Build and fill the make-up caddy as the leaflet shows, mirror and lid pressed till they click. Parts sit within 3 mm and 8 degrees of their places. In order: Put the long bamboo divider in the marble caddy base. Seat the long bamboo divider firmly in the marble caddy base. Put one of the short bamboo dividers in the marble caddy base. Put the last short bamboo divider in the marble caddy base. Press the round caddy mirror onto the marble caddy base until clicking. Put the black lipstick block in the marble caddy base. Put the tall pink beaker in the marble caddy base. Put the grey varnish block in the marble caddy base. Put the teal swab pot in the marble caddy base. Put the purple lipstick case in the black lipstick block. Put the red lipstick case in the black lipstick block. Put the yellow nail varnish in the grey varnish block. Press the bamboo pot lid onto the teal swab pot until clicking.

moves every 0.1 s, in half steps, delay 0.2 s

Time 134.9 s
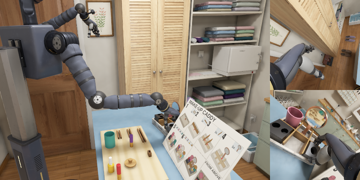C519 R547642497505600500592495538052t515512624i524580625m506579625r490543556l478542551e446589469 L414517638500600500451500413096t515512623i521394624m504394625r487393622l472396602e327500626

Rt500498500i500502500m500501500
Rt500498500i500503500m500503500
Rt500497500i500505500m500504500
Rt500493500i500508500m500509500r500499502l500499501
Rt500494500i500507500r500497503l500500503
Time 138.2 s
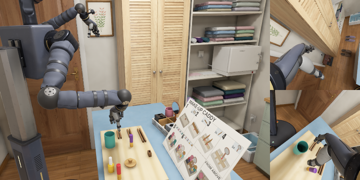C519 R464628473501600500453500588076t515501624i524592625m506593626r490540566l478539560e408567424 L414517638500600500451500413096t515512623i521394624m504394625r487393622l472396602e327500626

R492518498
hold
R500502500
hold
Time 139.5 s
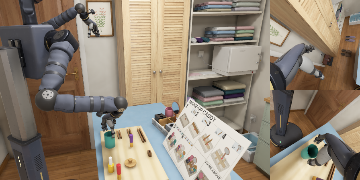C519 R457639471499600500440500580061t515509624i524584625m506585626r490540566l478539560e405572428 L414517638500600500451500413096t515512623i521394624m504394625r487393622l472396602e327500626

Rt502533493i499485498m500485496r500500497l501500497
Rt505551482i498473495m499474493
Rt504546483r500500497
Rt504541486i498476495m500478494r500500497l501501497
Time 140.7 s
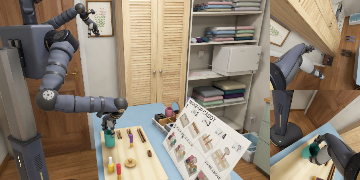C519 R457636471500600500440500580051t515514624i524579625m506580625r490540558l479540553e404570426 L414517638500600500451500413096t515512623i521394624m504394625r487393622l472396602e327500626

Rt501514499i499494500m500495499l500501500
Rt501517497i499491499m500493498r500501499
Rt501516497l500501499
Rt501514498i499492499m500493499
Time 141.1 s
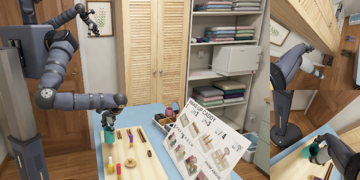C519 R457632471500600500440500580051t515515625i524580626m506581625r490542558l478541552e404569426 L414517638500600500451500413096t515512623i521394624m504394625r487393622l472396602e327500626

Rt501512498i499493499m500494499r500501499l500500499
R500496500t501511499m500495499
R500480500t501510499i499494499
R503458501
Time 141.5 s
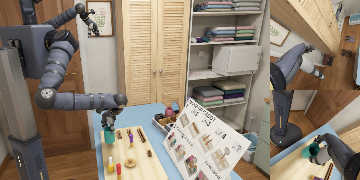C519 R457633471500600500440500580050t515515624i524579625m506581625r490543557l478542551e404569426 L414517638500600500451500413096t515512623i521394624m504394625r487393622l472396602e327500626

R510428501t501512499e506484487
R520408502t501514498i499493499m500495499e517482485
R536404501500510500500m500494499
R550410501500522500500
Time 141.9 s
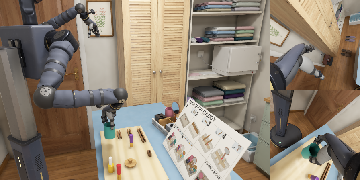C519 R458623471500600500440500580051t516514624i524579625m506580625r490543556l478542551e405567424 L414517638500600500451500413096t515512623i521394624m504394625r487393622l472396602e327500626

R562424501502536499500
R569438501502548499500
R579448502502556499500
R587454502500558500500t500512499i499493500
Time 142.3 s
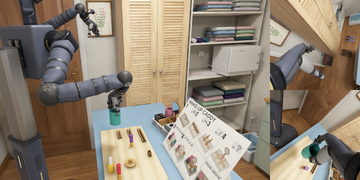C519 R468604471500600500453500588050t516514624i524579625m506580625r490543556l478542551e411564422 L414517638500600500451500413096t515512623i521394624m504394625r487393622l472396602e327500626

R595460504500556500500
R600466508501556497500
R600470513501556497500
R599474516501556497500i499494499m501495499
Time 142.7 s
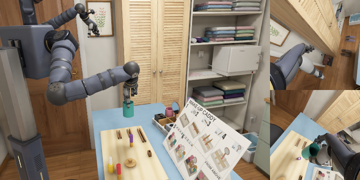C519 R487594472500600500493500600051t515514624i524579625m506580625r490543556l478542551e420563423 L414517638500600500451500413096t515512623i521394624m504394625r487393622l472396602e327500626

R603478521501554497500t501512498e559500519
R605480528501554497500m501496499e567498524
R612486539499552498500t501511499
R615492548499550498500t501512499
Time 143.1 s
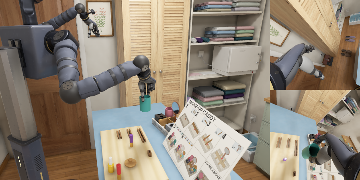C519 R509588476501600501535499594051t515514624i524579625m506580625r490543556l478542551e432563426 L414517637500600500451500413096t515512623i521394624m504394625r487393622l472396602e327500626

R618496556501550497500t501513498m500494499
R611502556500548496500t501514498i499493499
R580508542500536496500
R549512526500526496500e529530550
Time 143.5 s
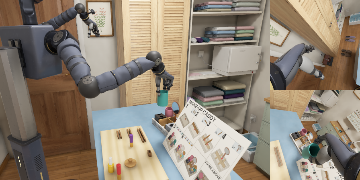C519 R537586488501600501571498571051t515514624i524579625m507580625r490543556l478542551e454558435 L414517638500600500451500413096t515512623i521394624m504394625r487393622l472396602e327500626

R533516519499520498500e519570575
R532516520499518498500e518570585
R534516521499518498500e517554584
R538524523499522498500e516548589
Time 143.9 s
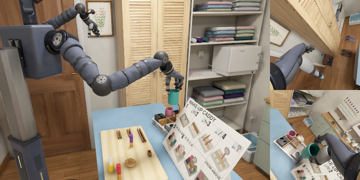C519 R547588493502600501582498557050t515514624i524579625m506580625r490543556l478542551e459564445 L414517637500600500451500413096t515512623i521394624m504394625r487393622l472396602e327500626

R541536524500528500500t501512499e513550603
R537542524500524500500e508538592
R527542521e505516553
R522542512
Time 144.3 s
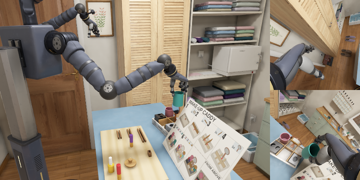C519 R557595499502600501592498540051t515514624i524579625m506580625r490543556l478542551e463577470 L414517638500600500451500413096t515512623i521394624m504394625r487393622l472396602e327500625

R517542508t501514498
R513544506
R511544507
R511546507
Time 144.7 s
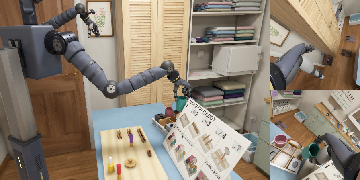C519 R561604502502600500593498538051t515514624i524579625m506580625r490543556l478542551e464577474 L414517637500600500451500413096t515512623i521394624m504394625r487393622l472396602e327500626

R508546505t501512499i499494500
R504548502
R503548501
R501544502m500495499
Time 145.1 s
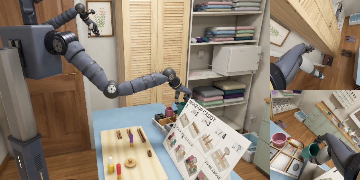C519 R563615503503600500593498538051t515514624i524579625m506580625r490543556l478542551e464578476 L414517638500600500451500413096t515512623i521394624m504394625r487393622l472396602e327500626

R501538502
R500528500
hold
hold
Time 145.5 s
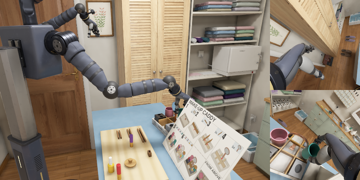C519 R564624503503600500593498538051t515514624i523579626m506580625r490543556l478542551e463579478 L414517638500600500451500413096t515512623i521394624m504394625r487393622l472396602e327500626

hold
hold
R500500500
hold
hold
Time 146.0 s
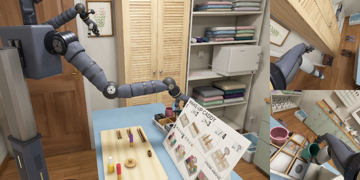C519 R564625503503600500593497538051t515514624i523579626m506580625r490543556l478542551e463579478 L414517638500600500451500413096t515512623i521394624m504394625r487393622l472396602e327500626

hold
R499508498503500501500
R499518498504502502500
R500528500
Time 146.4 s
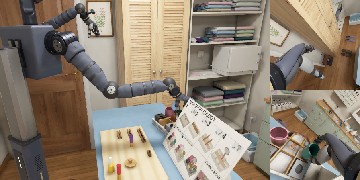C519 R564626503503600500593497538051t515514624i523579626m506580625r490543556l478542551e463579478 L414517638500600500451500413096t515512623i521394624m504394625r487393622l472396602e327500626

R501534502502500499500
R500536500
R500534500
R499528503500500500500
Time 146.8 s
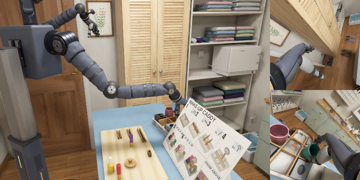C519 R564633503502600502593497537051t515514624i523579626m506580625r490543556l478542551e463579479 L414517638500600500451500413096t515512623i521394624m504394625r487393622l472396602e327500626

R498524504
R498520504
R498516501
hold
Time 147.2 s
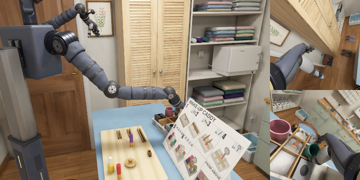C519 R564639504502600502593497537051t515514625i523579626m506580625r490543556l478542551e464579481 L414517638500600500451500413096t515512623i521394624m504394625r487393622l472396602e327500626

R500500500
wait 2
Rt501506500i500497500m500498500
Rt499500500i500499500m500499500
Rt500499500i500502500m500502500
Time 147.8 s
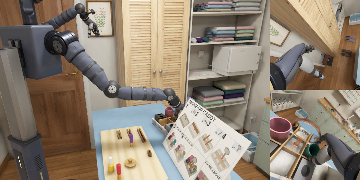C519 R564640504502600502593497537051t515514624i523579626m506580625r490543556l478542551e464579481 L414517638500600500451500413096t515512623i521394624m504394625r487393622l472396602e327500626

Rt500497500i500503500m500503500
Rt500497500i500504500m500504500
Rt500492500i500508500m500507500r500499502l500499501
Rt500492500i500508500r500500504l501497503
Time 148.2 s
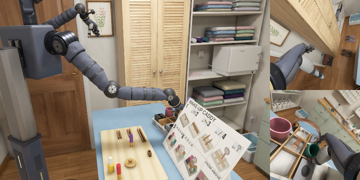C519 R564640504502600502593497537055t515512625i524581626m506582625r490543556l478542551e464579481 L414517638500600500451500413096t515512623i521394624m504394625r487393622l472396602e327500626

Rm500505500r500499504l501498505
Ri500502500r500497504l501499503
Rr500497504l500500502
Rr500499504l500500502
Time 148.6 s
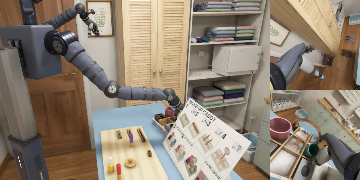C519 R564639504502600502593497537071t515504625i524590626m506589625r490542560l478539555e464579481 L414517638500600500451500413096t515512623i521394624m504394625r487393622l472396602e327500626

Rr500501504
Rr500500502
Rt500501500r500500502l501500502
R500496500
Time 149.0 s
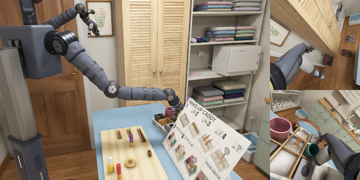C519 R564639504502600502593497537072t515503625i524590626m506590625r490540564l478539557e464579481 L414517638500600500451500413096t515512623i521394624m504394625r487393622l472396602e327500626

R500480500
R499460498l500500501
R493432497l500500501
R484410493t500503500i500497500m500496500
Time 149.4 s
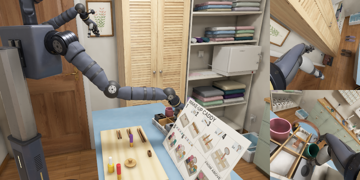C519 R564637504502600502593497537071t515504625i524590626m506590625r490540566l479539559e463579480 L414517638500600500451500413096t515512623i521394624m504394625r487393622l472396602e327500626

R464400487500496500500t500511500i500490500m500488500
R442402480499492503500i500490500m500488500
R418420471499486503500t500510500i500490500m500488500
R401440466501480502500t500510500i500490500m500495500
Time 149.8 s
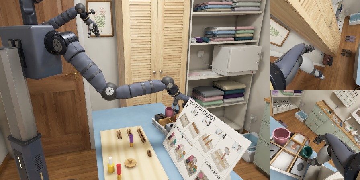C519 R558617502503600502592497539059t515510625i524584626m506583625r490540566l479539559e458582471 L414517638500600500451500413096t515512623i521394624m504394625r487393622l472396602e327500626

R390462460499478503500i500494500m500495500
R387476455499480503500t500503500i500495500m500497500
R385492452499478503500m500499500
R385504449499476503500t500507498i499495499m500496499r500500499l500500499
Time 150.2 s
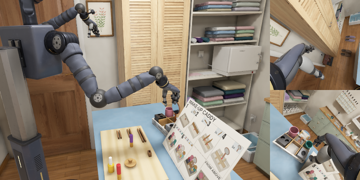C519 R540606495502600502587497549040t515520625i524574626m506575625r490540566l479539559e447585462 L414517638500600500451500413096t515512623i521394624m504394625r487393622l472396602e327500626

R388514445499476503500t500502500i500499500m500499500r500499500l501500500
R389522444499476503500r500499500
R392532445499476503500r500500501l500500501
R398538446499476503500i500501500
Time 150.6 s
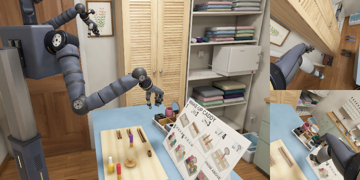C519 R513606482502600501576498565032t516524624i523570625m506571625r490540566l479539559e421589450 L414517638500600500451500413096t515512623i521394624m504394625r487393622l472396602e327500626

R415544454499478503500r500501500
R435550465499482503500
R456552475499488503500
R471552483
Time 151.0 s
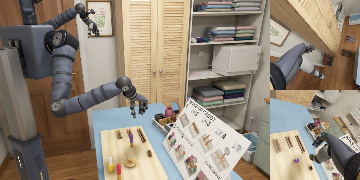C519 R495613472501600500566499575034t515522625i524572626m506572625r490540567l478539560e406588446 L414517637500600500451500413096t515512623i521394624m504394625r487393622l472396602e327500626

R482552490
R489552493
R493546497
R496538498
